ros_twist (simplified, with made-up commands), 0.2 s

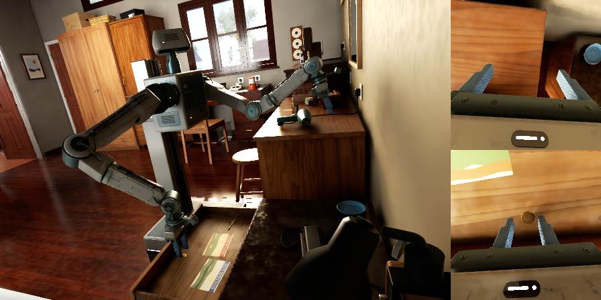R 236 -539 26, 0 0 -100, 0 -100 0, 40. L 788 42 413, 29 0 -96, 0 -100 0, 110. Camera 789 -1286 678, -36 88 -30, 93 33 -16

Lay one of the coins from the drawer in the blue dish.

right_twist: {linear: {x: 0.002, y: -0.004, z: -0.003}, angular: {x: 0.00, y: 0.00, z: 0.00}}
right_gripper: {position: 0.040}
left_twist: {linear: {x: 0.000, y: 0.000, z: 0.000}, angular: {x: 0.00, y: 0.00, z: 0.00}}
left_gripper: {position: 0.110}
